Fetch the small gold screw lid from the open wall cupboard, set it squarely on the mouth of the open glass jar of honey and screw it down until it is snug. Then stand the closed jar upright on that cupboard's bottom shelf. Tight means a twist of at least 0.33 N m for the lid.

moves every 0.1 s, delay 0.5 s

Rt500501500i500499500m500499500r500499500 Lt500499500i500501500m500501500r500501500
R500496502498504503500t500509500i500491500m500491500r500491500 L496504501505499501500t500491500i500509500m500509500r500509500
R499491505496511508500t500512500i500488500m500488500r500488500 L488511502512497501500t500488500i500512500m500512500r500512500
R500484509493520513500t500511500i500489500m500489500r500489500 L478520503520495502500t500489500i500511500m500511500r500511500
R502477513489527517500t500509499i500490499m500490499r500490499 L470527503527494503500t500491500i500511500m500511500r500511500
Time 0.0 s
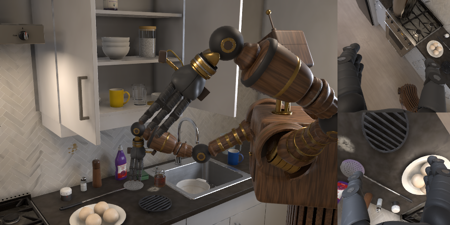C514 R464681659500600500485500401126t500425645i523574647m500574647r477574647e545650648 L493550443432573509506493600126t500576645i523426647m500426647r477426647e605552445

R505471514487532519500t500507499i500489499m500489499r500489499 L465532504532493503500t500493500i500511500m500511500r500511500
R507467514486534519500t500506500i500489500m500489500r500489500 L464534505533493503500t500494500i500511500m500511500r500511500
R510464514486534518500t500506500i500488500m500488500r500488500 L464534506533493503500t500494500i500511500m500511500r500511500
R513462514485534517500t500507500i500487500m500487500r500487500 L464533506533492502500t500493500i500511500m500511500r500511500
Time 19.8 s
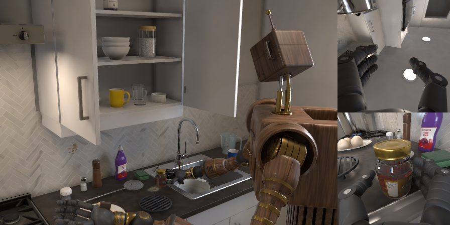C514 R494720723404511475475500597077t500452645i523547647m500547647r477547646e611672692 L427627459407474473531487406066t500542645i523459646m500459646r477459646e564664468

Rt500505500i500499500m500498500r500498500
Rt500519497i500494499m500493499r500492499
Rt500533491i500487497m500486497r500486497
Rt500535489i500484497m500484497r500483497
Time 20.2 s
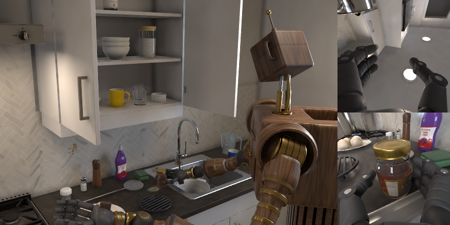C514 R495720723404511475475500597071t500455645i523544647m500543647r477543646e611672692 L427627459407474473531487406066t500542645i523459646m500459646r477459646e564664468

R500499501t500537488i500481496m500480496r500480496
R500494501t500535489m500479496r500479496
R500489501i500480496
R500485500
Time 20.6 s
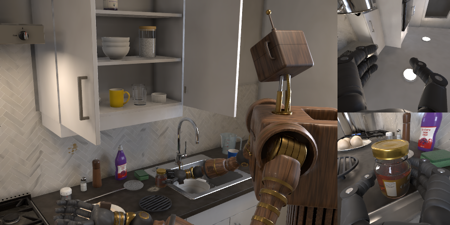C514 R495720723404511475475500597063t500459645i523539647m500539647r477539647e610672692 L427627459407474473531487406066t500542645i523459646m500459646r477459646e564664468

R501485499
R501490499
hold
hold
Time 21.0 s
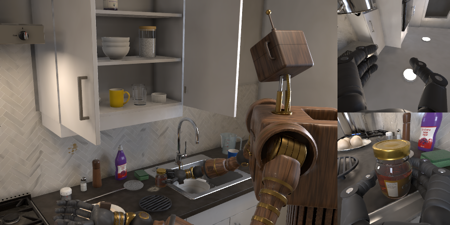C514 R495719723404511475475500597061t500461644i523539647m500540647r477539646e612672693 L427627459407474473531487406066t500542645i523459646m500459646r477459646e564664468

R500498500 L500500500
R500497498 L501500501502500500500
R496495490500498501500 L502503505509498502500
R492492479500495501500 L504506512517497504500
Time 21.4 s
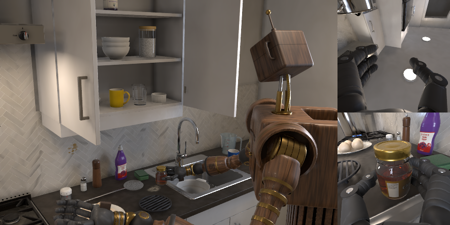C514 R495714723404511475475500597061t500461644i523539646m500540647r477539646e615671694 L427627459407474473531487406066t500542645i523459646m500459646r477459646e564664468

R486490468500493500500 L505511520526495506500
R482488460500491500500 L506514526533493508500
R480487456500490500500 L507516529537492509500
R481486455500490500500 L507516530538492509500
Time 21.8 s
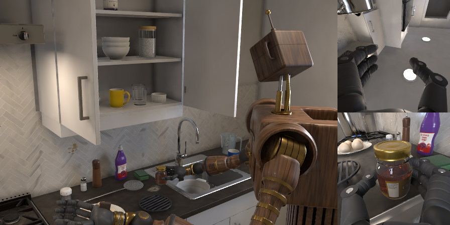C514 R494714723404511475475500597061t500461644i523539646m500540647r477539646e615671694 L427627459407474473531488406066t500542645i523459646m500459646r477459646e564664468

R482487453500490500500 L508516530539492509500
R481487453500490500500 L508515530538492509500
R481488453501491500500 L507516531538492509500
R481488453501491501500 L506516533538492509500
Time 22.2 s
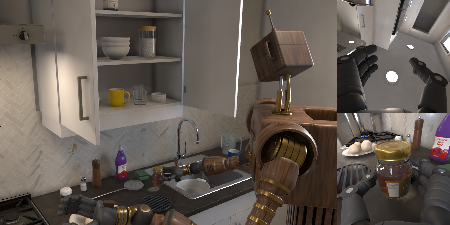C514 R489711710407510466466500594061t500461644i523539646m500540647r477539646e613673691 L429632467412479458537525411066t500543645i523459646m500459646r477459647e561672481

R482490453501492501500 L507516534538491509500
R482490452501492500500 L507515535538491508500
R483491452502492500500 L507515536538490508500
R483491452502492500500 L506514537538489508500
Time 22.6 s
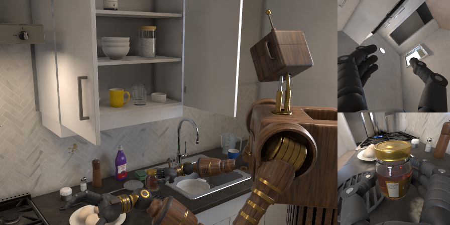C514 R480706690413511452452500588061t500461644i523539646m500540647r477539646e607676685 L432640480420498440539574445066t500543645i523459646m500459647r477459647e556677503

R483492452501492500500 L506514540537489507500
R484492451501492500500 L506514543537488505500
R484491451501493500500 L506513546537487504500
R484491452501493500500 L505511547536486502500
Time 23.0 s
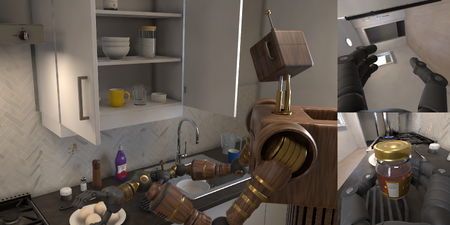C514 R472702669419511442442499581061t500461644i523539646m500540647r477539646e600680676 L434647495427524436531595500066t500543645i523459647m500459647r477459647e551676521

R485492452501493500500 L505510549533485500500
R485492451501493500500 L505507550531484498500
R486491451501493500500 L504506550529484495500
R486491451501494500500 L503504550527484493500
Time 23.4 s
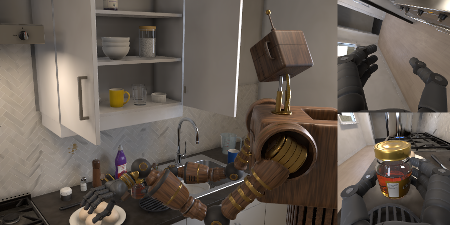C514 R464699645428513432431497573061t500461644i523539646m500540647r477539646e588682661 L437655515434554447514578561066t500543645i523459647m500459647r477459647e547670537

R487491451500494500500 L503503551524484490500
R488490451500494500500 L504502551522484488500
R488490452500494500500 L505502550520484486500
R489490456500494500500 L506503550519484484500
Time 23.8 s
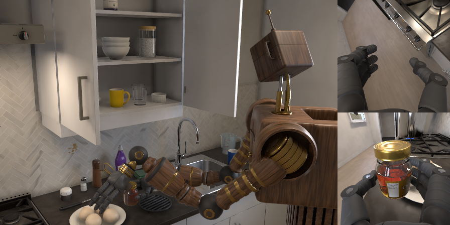C514 R457696623435513425424496565061t500461644i523539646m500540647r477539646e578680649 L439660537445576465495539592066t500543645i523459647m500459647r477459647e541662546

R492492465500496500500 L507505548517485483500
R495494476500497500500 L509507544514486482500
R498496488 L510506534511489484500
L509504523508492489500
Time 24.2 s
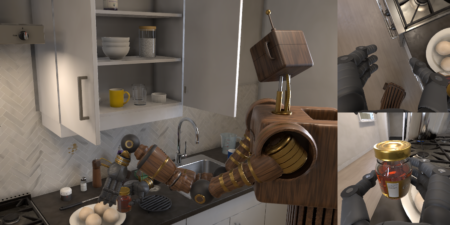C514 R452693604441514420419496559061t500461644i523539646m500540647r477539646e571677640 L441662557462590481478511597066t500543645i523459647m500459647r477459647e535652551

L506502511504496495500
L503500503
L501500499501500500500
hold
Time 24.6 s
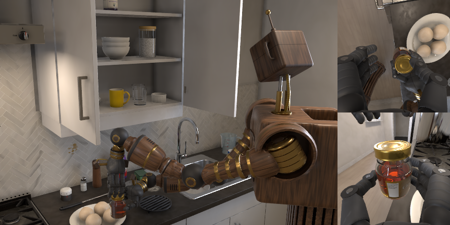C514 R448690588447514416415496553061t500461644i523539646m500540647r477539646e564672632 L444665578489599498457497590066t500543645i523459647m500459647r477459647e527636554

L501499499500500500500
L501499500
hold
hold
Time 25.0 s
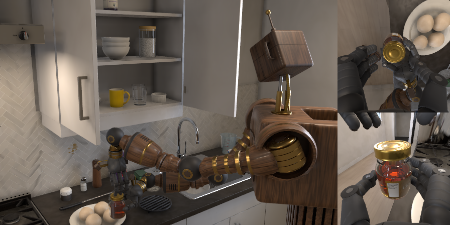C514 R448690588447514416415496553061t500461644i523539646m500540647r477539646e564672632 L447666585500600504450496586066t500543645i523459647m500459647r477459647e525631554

R502498500
R502497500 L501498500
hold
hold
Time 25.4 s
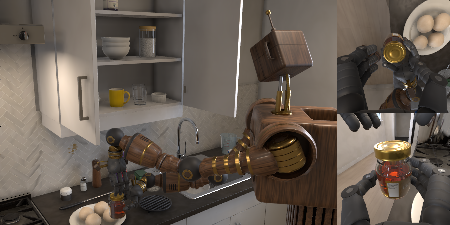C514 R447690587447514416415496553061t500461644i523539646m500540647r477539646e564672632 L447666585500600505450496586066t500543645i523459647m500459647r477459647e525631554

hold
L502506501
L503513502
L502515501
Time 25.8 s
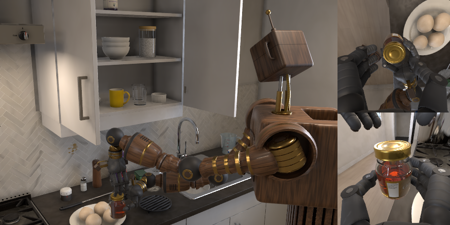C514 R448690588447514416415496553061t500461644i523539646m500540647r477539646e564672632 L446666585500600505450496586066t500543645i523459646m500459647r477459647e525631554

L501512501
L501511500
L502510500
L501506500
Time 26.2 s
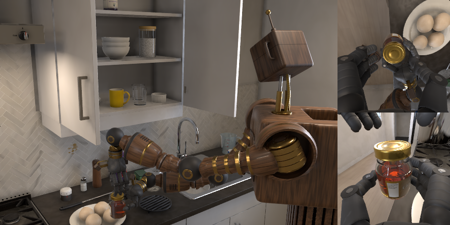C514 R448690588447514416415496553061t500461644i523539646m500540647r477539646e564672632 L447668585500600505450496586066t500543645i523459647m500459647r477459647e525632554

hold
hold
L501498500t500496500i500504500m500504500r500504500
Lt500488500i500512500m500512500r500512500
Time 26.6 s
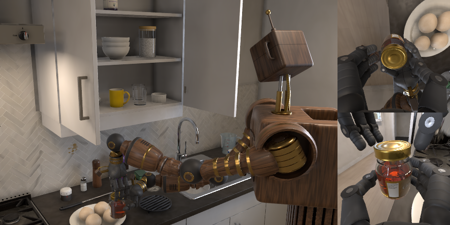C514 R448690588447514416415496553061t500461644i523539646m500540647r477539646e564672632 L447673586500600505450496586066t500543645i523459647m500459647r477459647e526634554

Lt500488500i500512500m500512500r500512500
Lt500488500i500512500m500512500r500512500
Lt500502500i500512500m500499500r500512500
Lt500493499i500502500m500504499r500502500
Lt500479494i500506498m500512497r500505498
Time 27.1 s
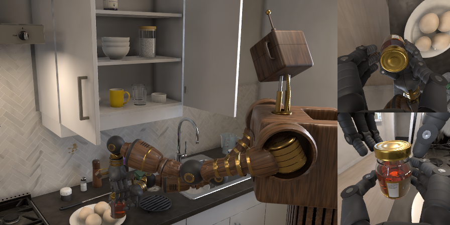C514 R448690588447514416415496553061t500461644i523539646m500540647r477539646e564672632 L447675586500600505450496586064t500541645i523460647m500460647r477460647e526634554

Lt500465488i500510496m500518496r500510496
Lt500464487i500514496m500520496r500513496
Lt500464487i500516496m500522495r500515496
Lt500465487m500523495
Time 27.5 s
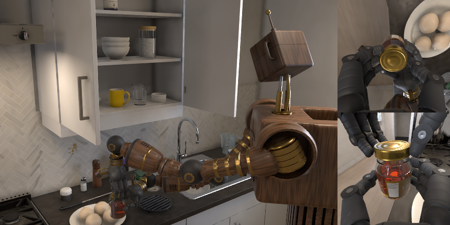C514 R448690588447514416415496553061t500461644i523539646m500540647r477539646e564672632 L447675586500600505450496586055t500538646i523472647m500465647r477473647e526634554

hold
hold
L501499500500521501500
L501499500500542502500
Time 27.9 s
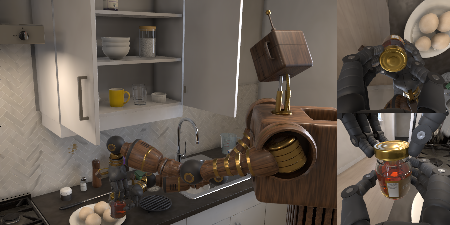C514 R448690587447514416415496553061t500461644i523538646m500540646r477539646e564672632 L447675586500600505450496586052t500534644i523472646m500465647r477473646e526634554

L501499499500550503500
L501499499500551503500
L501499500500551502500
L501499500500551502500
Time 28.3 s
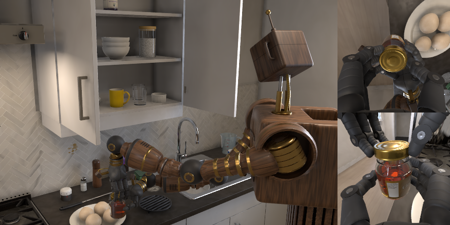C514 R448690587447514416415495553061t500461644i523538646m500540646r477539646e564672632 L447675586500600505450496586052t500534644i523473646m500465647r477473646e526634554

L501499499500551503500
L501499499500551503500
R501498500500500500500 L501499500500551502500
L501499500500550502500
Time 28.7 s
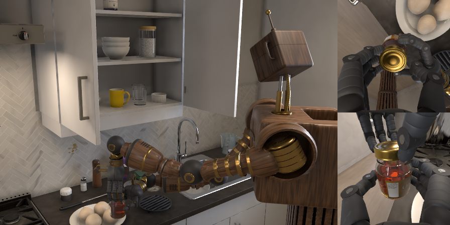C514 R448690587447514416415496553061t500461644i523538646m500540646r477539646e564672632 L447675586500600505525496597052t500534644i523472646m500465647r477473646e526634554

L501499500500550503500
L501499500500551503500
L501499500500551502500
L501499500499551502500
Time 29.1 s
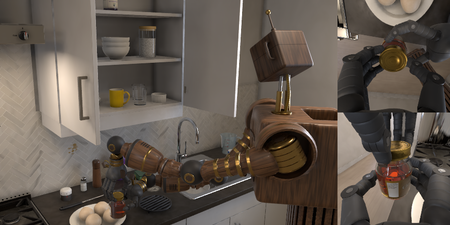C514 R448690588447514416415496553061t500461644i523538646m500540646r477539646e564672632 L447675586499600505580498560052t500534644i523472646m500465647r477473646e526635554

L501499500499551503500
L501499500500551503500
L501499500500551502500
L501499500500551502500
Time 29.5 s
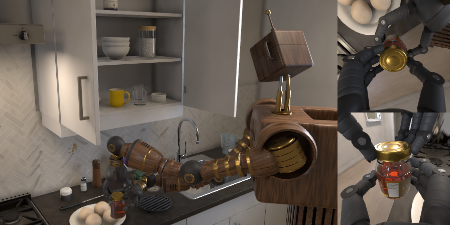C514 R448690588447514416415496553061t500461644i523538646m500540646r477539646e564672632 L447675586500600505598501480052t500534644i523472646m500465647r477473646e526634554

L501499500500550502500
R501499500 L501500500500550503500
L502499500500551503500
L502499500499551503500
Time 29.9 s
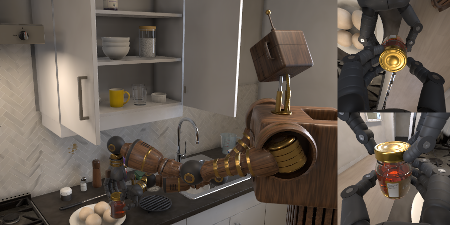C514 R448690588447514416415496553061t500461644i523538646m500540646r477539646e564672632 L447675586499600505564504423051t500534644i523472646m500465647r477473646e526635554

Rt500535490i500482498r500479496 L501499500499550502500
L501499500500543502500
L501499500500535502500
L502499500500531502500
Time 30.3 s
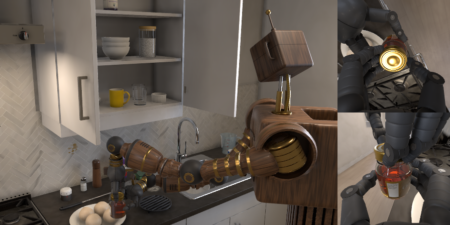C514 R448690588447514416415496553061t500461644i523538646m500540646r477539646e564672632 L447676586500600505494505400051t500534644i523472646m500465647r477472646e526634554

L502499500500529502500
L502499500500520501500
hold
hold
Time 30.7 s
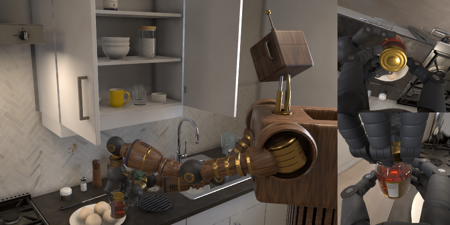C514 R448690588447514417416495553061t500460645i523538646m500539646r477539646e564672632 L447676586500600505426503433052t500534644i523472646m500465647r477473646e526634554

Lt500472492i500513497m500519496r500512497
Lt500489498i500505499m500508499r500505499
Lt500501500i500499500m500499500r500499500
Lt500502500i500498500m500498500r500498500
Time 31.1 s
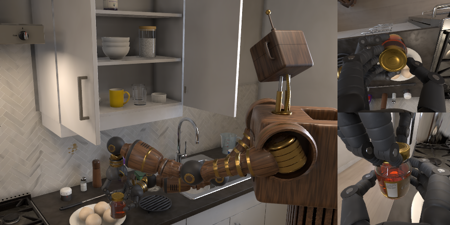C514 R448690588446514417416495554061t500460645i523537646m500539646r477538646e565673631 L447676586500600505409502459052t500534644i523472646m500464647r477473646e526635554

Lt500502500i500497500m500497500r500496500
Lt500503500i500496500m500496500r500496500
L501499500t500506500i500490500m500494500r500489500
Lt500507500m500496500
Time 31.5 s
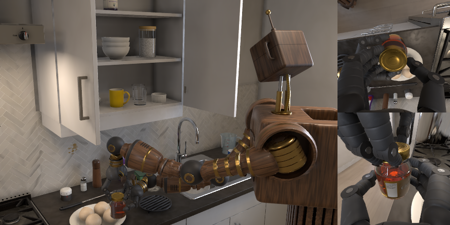C514 R448690588445514418416495555061t500460645i523537646m500538646r477538646e565673631 L447676586500600505409502460053t500535645i523472646m500464647r477473646e526635554

Lm500500499
Lt500501500i500496500m500502500
L501498500t500502500i500495500m500498500r500495500
L501491499t500503500i500494500m500496500r500495500
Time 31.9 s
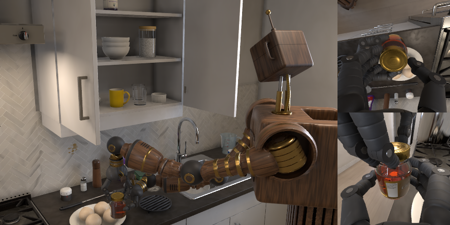C514 R448690588447514416415496553061t500460645i523537647m500539646r477538646e564672632 L447676586500600505408502461062t500539645i523468646m500460647r477468646e526635554

L501482499r500495500
R497500506500504500500 L501478499
R492502514500508500500 L501480499
R488500523500513501500 L501487499
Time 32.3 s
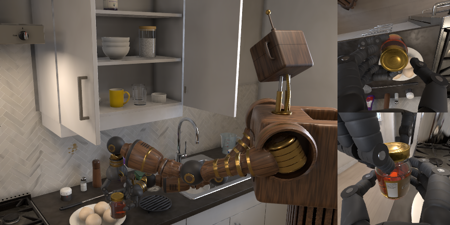C514 R448690588447514416415496553061t500460645i523537647m500539646r477538646e564672632 L447676586500600505408502461067t500544645i523460647m500459647r477460646e526635554

R485495530500517501500
R487484534500518501500
R490472535500519501500
R493461534500518502500
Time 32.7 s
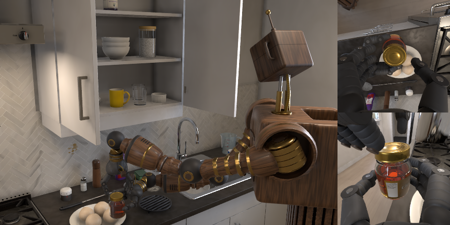C514 R446690589444514419417496556061t500460645i523537647m500539646r477538646e564672632 L447669585500600505408502461073t500546645i523456646m500456646r477455646e526633554

R497456532500517502500
R499453530499516501500
R500452528499515501500
R500450527499515501500
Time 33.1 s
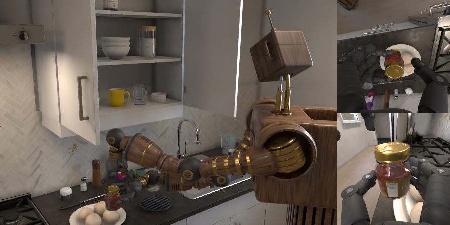C514 R440686603426514435433495575061t500460645i523537647m500539646r477538646e568675634 L447667585500600505408502461073t500546645i523456646m500456646r477455646e525632554

R501450526499514501500
R502450525499514501500
R502450525499515501500
R502450525499515500500
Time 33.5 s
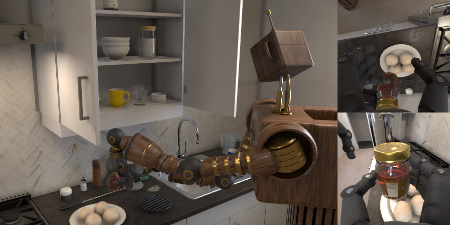C514 R438668617412512455454495589061t500460645i523538647m500539646r477538646e573678634 L447667585500600505408502461073t500546645i523456646m500456646r477455646e525632554

R503450524499515500500
R503449524499515501500
R503449524499515501500
R503449524499516500500
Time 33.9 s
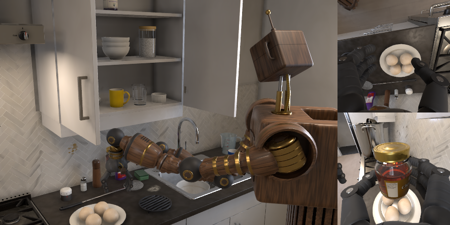C514 R438645631403511477477496597061t500460645i523538647m500539646r477538646e570677633 L447667585500600505408502461073t500546645i523456646m500456646r477455646e525632554

R503450524499518500500
R503451524499519500500
R502454523500519500500
R502458522500519500500
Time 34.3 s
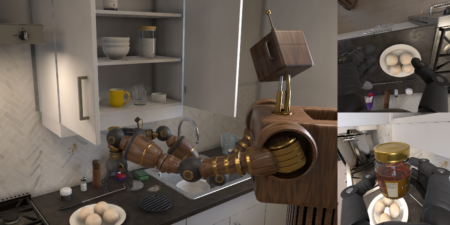C514 R439626641401510496496497600061t500460645i523538647m500539646r477538646e565673632 L447667585500600505408502461073t500546645i523456646m500456646r477455646e525632554

R502463520500519500500
R501470518500519500500
R500476516500519500500
R499484514501519499500
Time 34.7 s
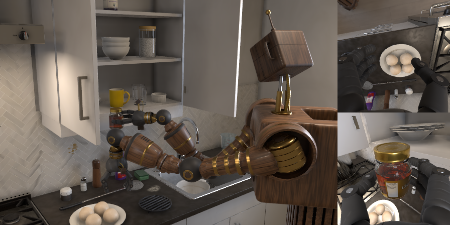C514 R439603654404510526526499597061t500460645i523538647m500539646r477538646e552660629 L447667585500600505408502461073t500546645i523456646m500456646r477455646e525632554

R499490512501519499500
R499496509500519500500
R499499507500518500500
R500502505500514500500
